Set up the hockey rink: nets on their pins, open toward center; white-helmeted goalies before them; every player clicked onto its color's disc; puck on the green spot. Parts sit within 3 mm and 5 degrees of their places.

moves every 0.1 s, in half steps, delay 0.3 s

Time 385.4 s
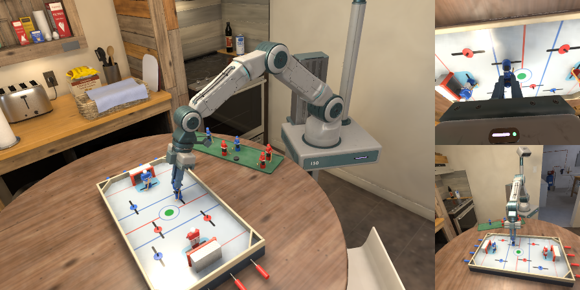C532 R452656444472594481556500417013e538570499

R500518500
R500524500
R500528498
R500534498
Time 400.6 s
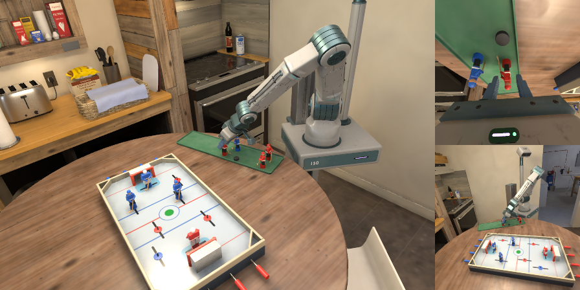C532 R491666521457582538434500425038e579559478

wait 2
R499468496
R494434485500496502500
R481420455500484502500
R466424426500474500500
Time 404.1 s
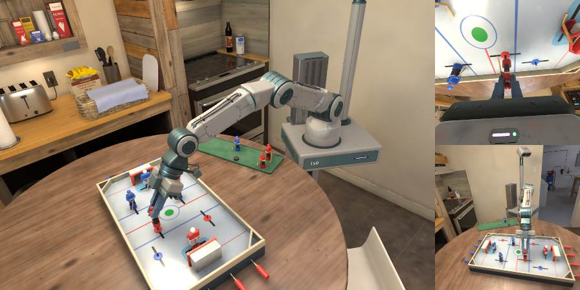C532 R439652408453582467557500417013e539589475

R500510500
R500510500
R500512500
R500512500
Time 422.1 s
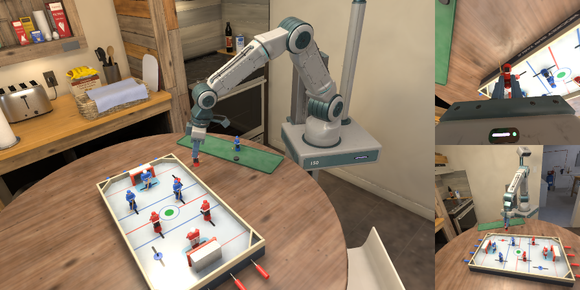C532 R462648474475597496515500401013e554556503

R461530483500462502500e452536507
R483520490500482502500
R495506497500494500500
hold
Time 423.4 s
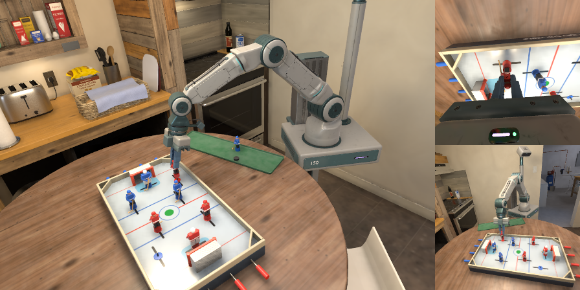C532 R448654468479597485557500418013e538567506

R500512500
R500512500
R502512500
R502512500
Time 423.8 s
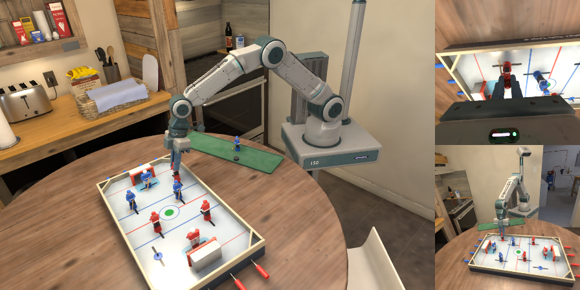C532 R448656468479597485557500418013e537568506

R500516500
R500520500
R500526500
R500530500
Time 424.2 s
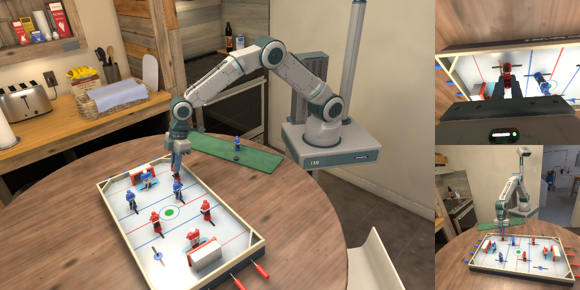C532 R448657468478596485557500418013e537568506

R502534500
R502538500
R502544500
R502548500
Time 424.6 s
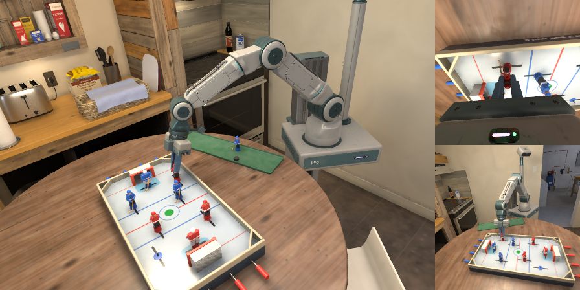C532 R448658468478596485557500418013e537568506

R495504497500500500500
R498504499501500498500
hold
hold
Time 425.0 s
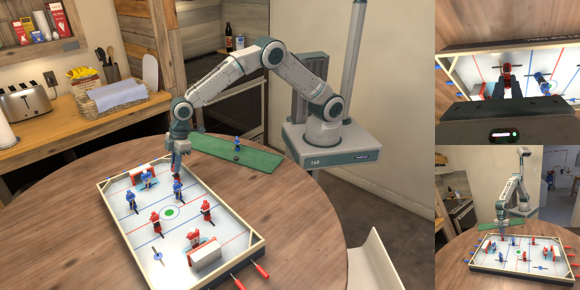C532 R448658468477596484557500418013e537568506

hold
hold
R502502500500500498525
hold
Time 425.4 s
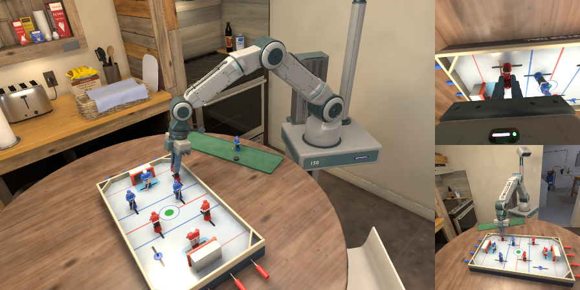C532 R448658468478596485557500418013e537568506

R500498500
R500490502
R505470505499504502500
R514452515499514504500
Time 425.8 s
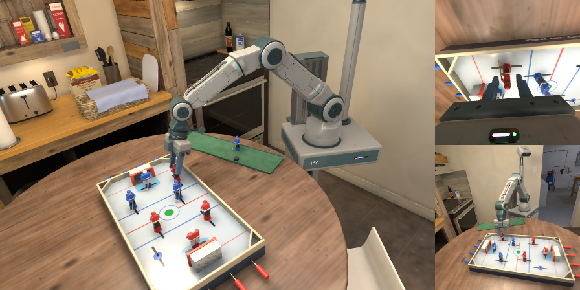C532 R448658468479597485557500418038e537568506

R537452536496534509500
R557468558494554516500
R569482572492564518500
R571494573494566520500
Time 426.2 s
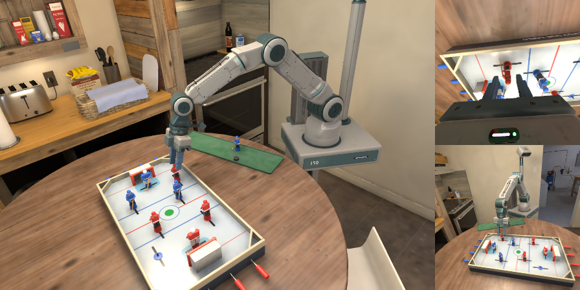C532 R450651471475596486550500414038e545561507

R569502572499566521500
R567504572501566520500
R566506570502564518500e571484471
R564506569506562517500e559492471
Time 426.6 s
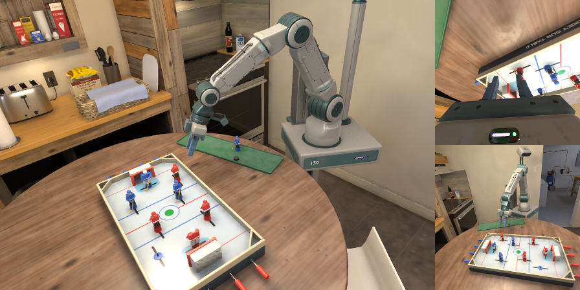C532 R465648486457590498505500400038e566549506

R564508571510564518500e556502458
R569506574512566518500e555512439
R572506575514568517500e548522427
R570506576518568516500e539532423
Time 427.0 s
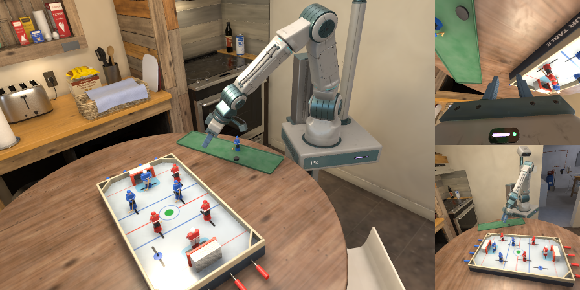C532 R479649501450583522459499409038e580547499

R569510574520566514500
R569514572519564510500
R558520560518554506500
R541528544515540505500
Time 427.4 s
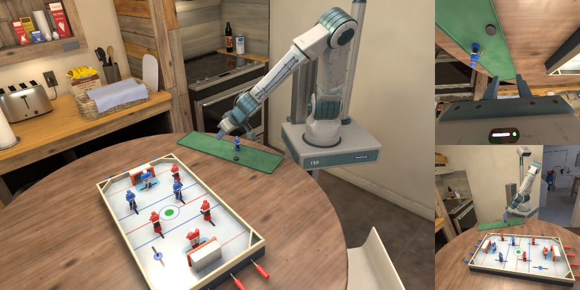C532 R495650517459574554420499440038e588553484

R524522523509524502500
R510510508
hold
hold
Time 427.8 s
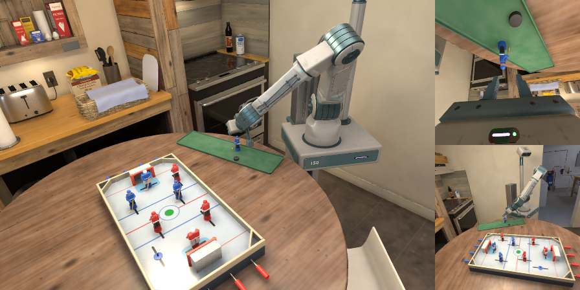C532 R507655528478565573404500472038e586561473

hold
hold
R499516502
R497534503
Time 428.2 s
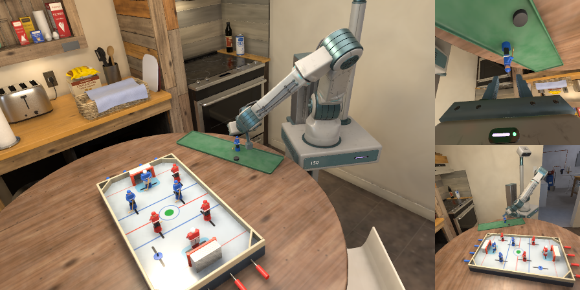C532 R507656528480564574404500474038e586561473

R496540501502500501500
R498534500
R500520500
hold
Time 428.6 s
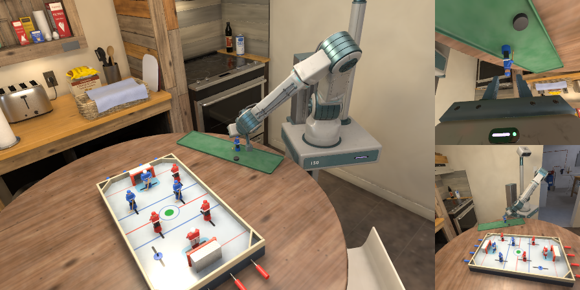C532 R507661529480564574404500473038e583566469

hold
hold
R500500500500500500462
hold
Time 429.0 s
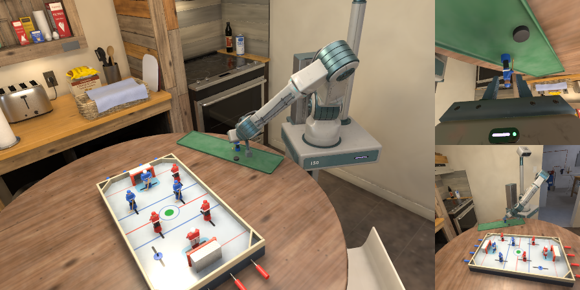C532 R507664529479564574404500473038e582568467

hold
hold
hold
hold
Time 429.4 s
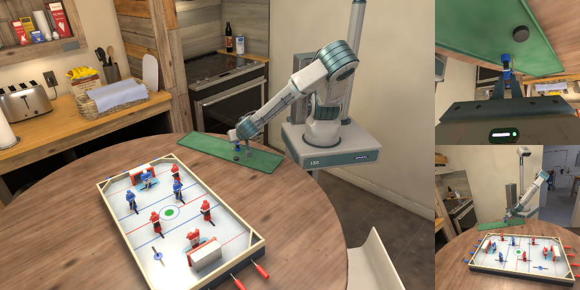C532 R507664529479564574404500473013e582568467

R499466494
R492434483500494500500
R478426452500480500500e541452544
R464436418500468500500e541464533
R454456394500462500500e532484515
R452474384500458500500e523498501
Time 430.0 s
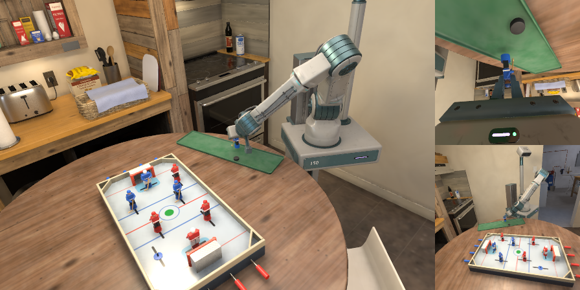C532 R505655526477564573405500470013e588561473

R449486383500456500500e513504493
R449494381500454502500e505508488
R449496381500454502500
R449496381500454500500
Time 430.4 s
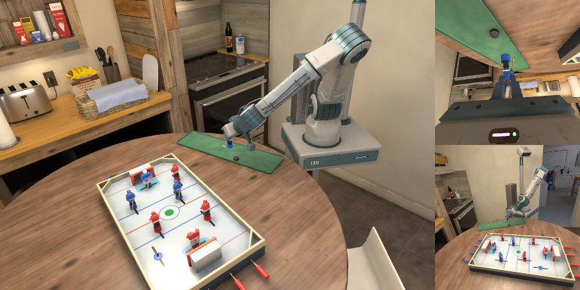C532 R495647503457564563418500443013e593559474

R449496381498454500500
R449496381498454500500
R451496380500454500500
R451496380500456500500
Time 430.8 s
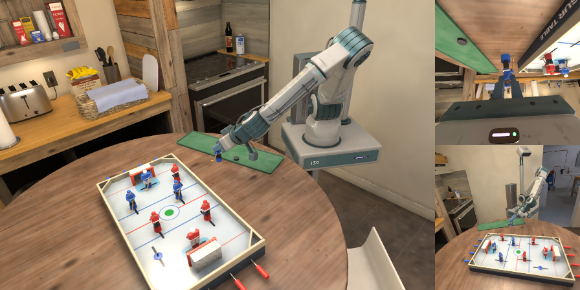C532 R483646477438564545441500419013e591561472

R449496381498456500500
R449496381498454500500
R449496383498454500500
R451496380498454500500
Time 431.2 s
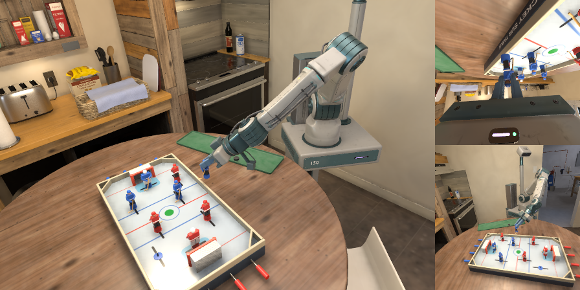C532 R472645451426564523471501404013e585565469

R451496380498454500500
R451494380500454500500
R451496380500454500500
R451498382498454500500
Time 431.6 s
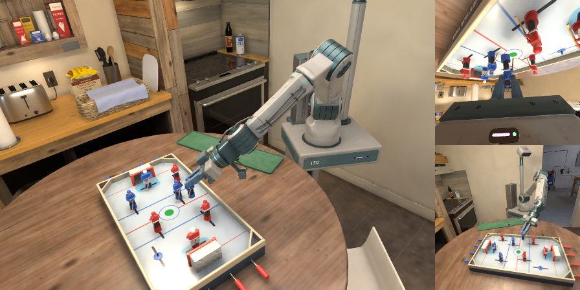C532 R461644425423564496505500400013e572569469

R452504386498456500500
R454510394498458500500
R463524423498468500500
R474534453498480500500
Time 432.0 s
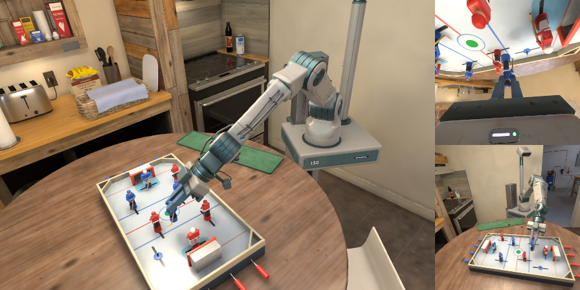C532 R451644399429564471538501407013e552579471

R491524478498490500500
R498510492
hold
R499500502
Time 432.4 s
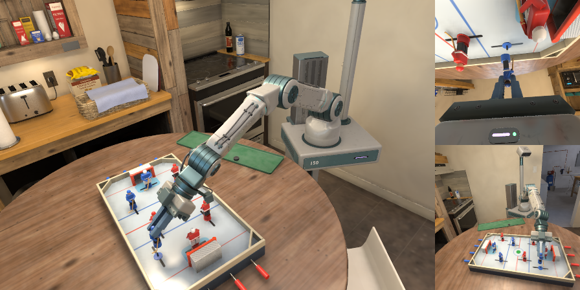C532 R444649384436564457556500417013e540592472

hold
R500502500
R502508500
R500512500
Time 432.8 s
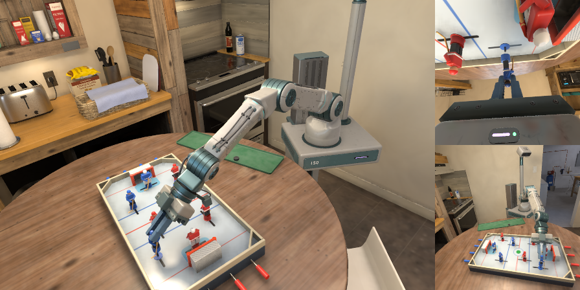C532 R443649384436564457556500417013e540593472

R500510500
R500510500
R500510500
R500512500
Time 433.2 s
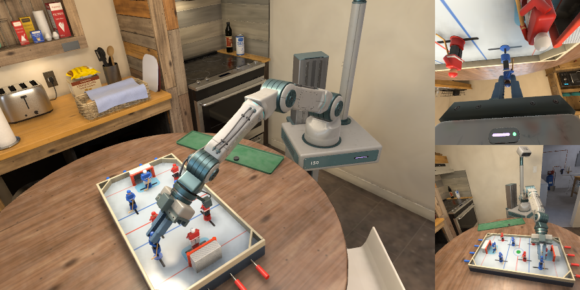C532 R444651384436564457556500417013e540593471

R500510500
R502512500
R502512500
R500512500
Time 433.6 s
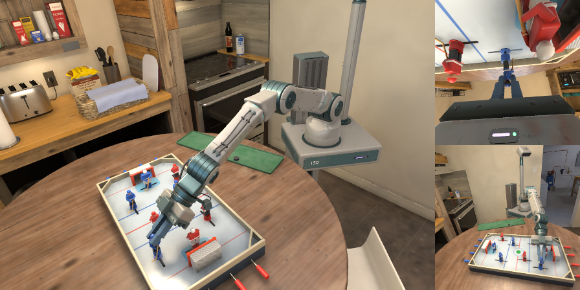C532 R443654383436564457556500417013e540594471

R500512502
R500514502
R500518500
R500524500
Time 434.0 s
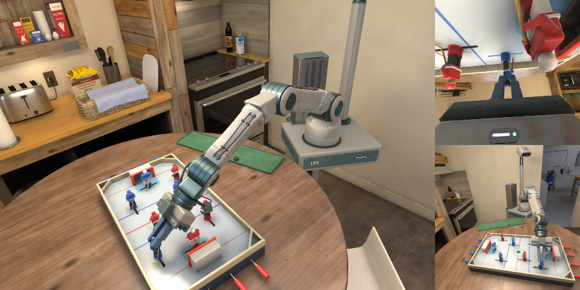C532 R444655383436563456556500417013e540595470

R500528500
R500532500
R500536500
R500540500
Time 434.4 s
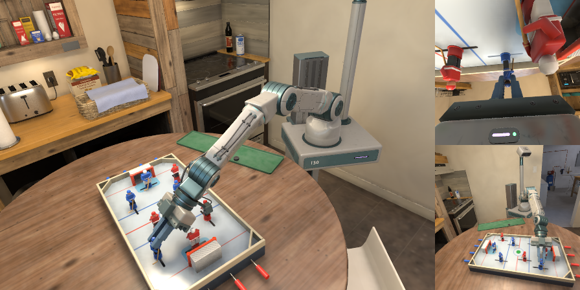C532 R444656383436563456556499417013e540595470

R500546500
R500550500
R500556500
R500560500
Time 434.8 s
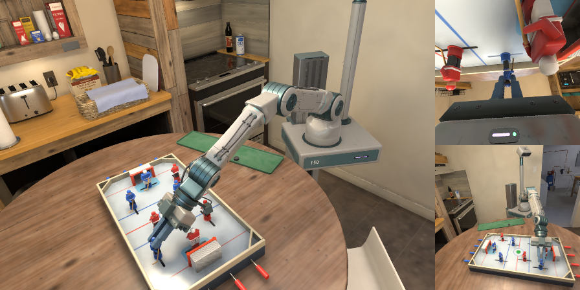C532 R444656383435562456556500417013e540595469

R497506495502500500500
hold
hold
R497506497
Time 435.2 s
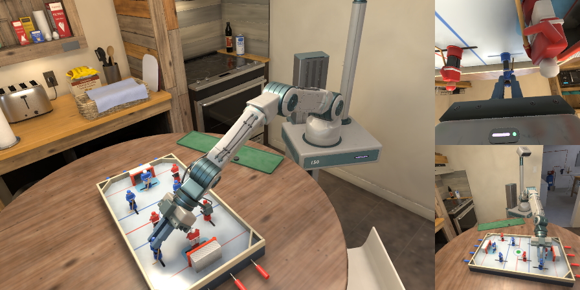C532 R443656383434561456556500417013e541595469

hold
hold
R497504497498500500529
hold
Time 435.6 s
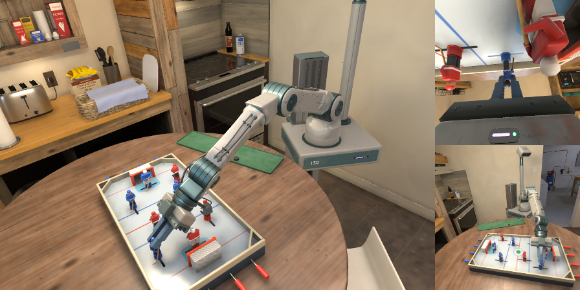C532 R443656383435562456556500417013e541595469

R497500497
R500490502
R507468511502498500500
R515450527501496498500
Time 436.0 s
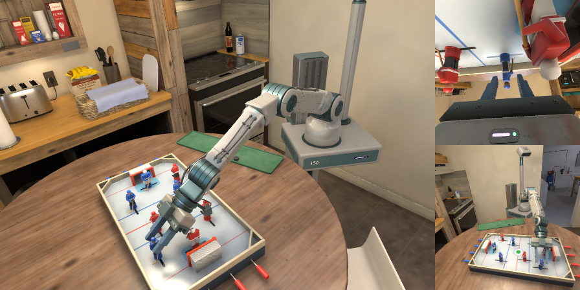C532 R443656383435562456556500417042e541596469

R530458567503492495500
R547480602506488492500
R557502618508486492500
R560514621510486489500
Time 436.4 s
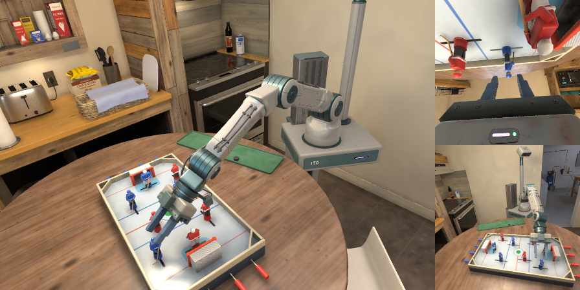C532 R447649390437563454559500419042e543584476

R558522620510484489500
R556524620510484491500
R556524622510486491500
R558524620510486489500
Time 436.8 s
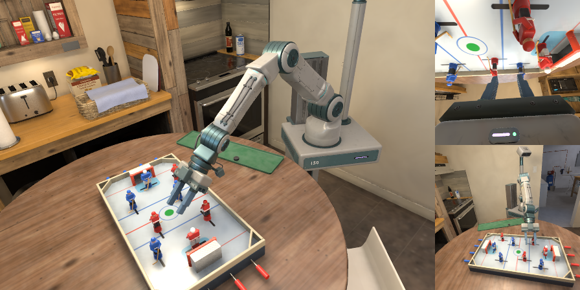C532 R459650415447570452567500426042e545565497

R558524622510484489500
R556524622510484491500
R556524622510484491500
R556524620512486491500
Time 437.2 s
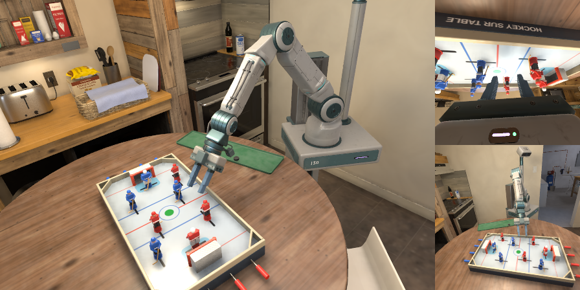C532 R473656445458577452575501434042e546556520

R554524623513486493500
R556524622511484493500
R556524622510484491500e522510618
R554526623511486493500e529514612
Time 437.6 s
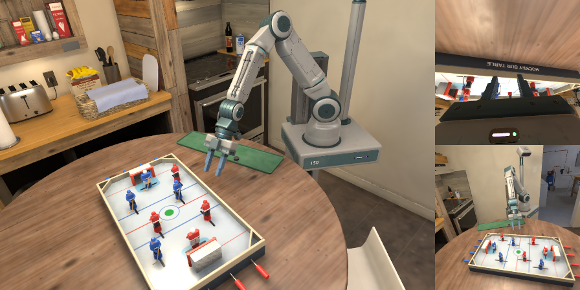C532 R484660468466582455581502442042e550553543

R553530619511486493500e534514601
R551532609511486493500e533516587
R539538587509490494500e521518563
R525540560505494497500
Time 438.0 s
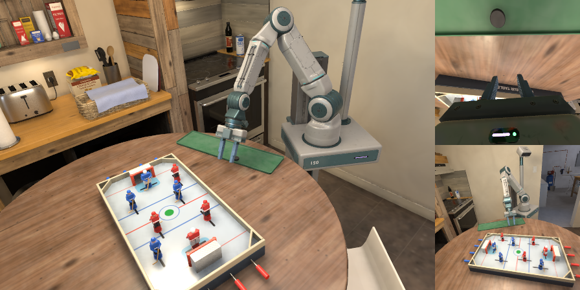C532 R497666494475587458587502451042e557555566

R511526530504496499500
R504510509
hold
hold
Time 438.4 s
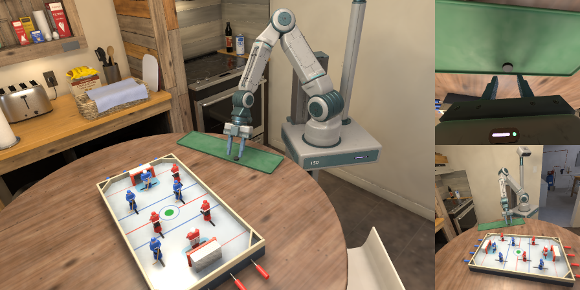C532 R504673507479589460590501456042e560558575

R503512503501500498500
R505524505503500495500
R503520503503500495500
hold
